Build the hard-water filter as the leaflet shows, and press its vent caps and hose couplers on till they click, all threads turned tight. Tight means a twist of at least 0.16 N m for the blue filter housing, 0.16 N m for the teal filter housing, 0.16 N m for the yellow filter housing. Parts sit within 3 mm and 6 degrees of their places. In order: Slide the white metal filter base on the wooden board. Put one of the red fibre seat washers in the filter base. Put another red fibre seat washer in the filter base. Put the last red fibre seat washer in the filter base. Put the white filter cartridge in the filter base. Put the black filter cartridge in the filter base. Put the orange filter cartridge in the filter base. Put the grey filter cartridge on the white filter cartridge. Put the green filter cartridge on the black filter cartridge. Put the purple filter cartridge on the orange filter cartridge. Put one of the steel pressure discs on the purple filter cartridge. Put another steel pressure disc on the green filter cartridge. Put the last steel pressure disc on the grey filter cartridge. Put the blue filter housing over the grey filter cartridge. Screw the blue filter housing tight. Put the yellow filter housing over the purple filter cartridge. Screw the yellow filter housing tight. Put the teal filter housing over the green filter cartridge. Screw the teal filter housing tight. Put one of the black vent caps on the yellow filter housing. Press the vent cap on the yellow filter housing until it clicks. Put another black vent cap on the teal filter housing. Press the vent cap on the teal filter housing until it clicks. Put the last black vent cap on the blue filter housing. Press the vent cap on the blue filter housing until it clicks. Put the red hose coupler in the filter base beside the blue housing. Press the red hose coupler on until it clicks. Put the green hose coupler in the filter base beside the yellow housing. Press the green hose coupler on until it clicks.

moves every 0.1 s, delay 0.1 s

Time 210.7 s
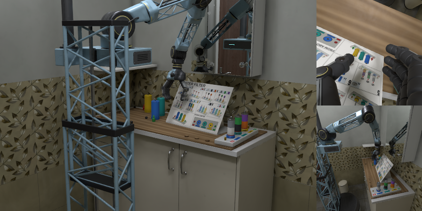C511 R528604841494599488407498536072t500451676i530546678m500546678r470546678e555454771

R472500539504471500500
R473500538504471500500
R472500539504470500500e486514525
R473501539504470500500e487516523
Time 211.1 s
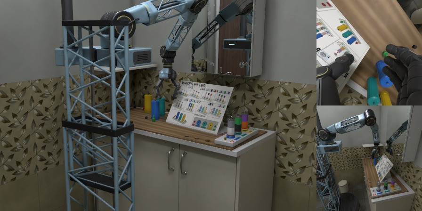C511 R516604858499600492400498492072t500451676i530546678m500546678r470546678e549460783

R473502538504471500500e487518522
R473502537504471501500
R475502535504473501500
R481505528503478501500
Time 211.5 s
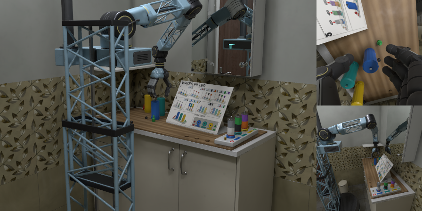C511 R504605875501600496413499450072t500451676i530546678m500546678r470546678e543468793

R486508520502485501500
R493506510502492501500
hold
R501499500
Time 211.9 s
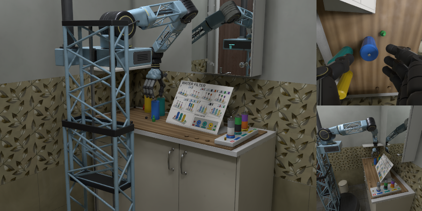C511 R498608884500600499428499431072t500451676i530546678m500546678r470546678e539473798

hold
R500501500
R501509501e501509501
R502518502e500517504
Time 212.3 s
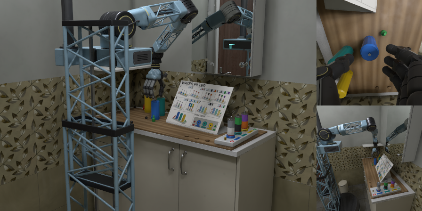C511 R498608884500600500428500431072t500451676i530546678m500546678r470546678e540473798

R502523502
R501521501
R500515499
R500510499
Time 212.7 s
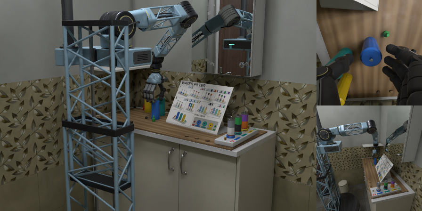C511 R499616885500600500428500431072t500451676i530546678m500546678r470546678e539480800

hold
R500501500
hold
hold
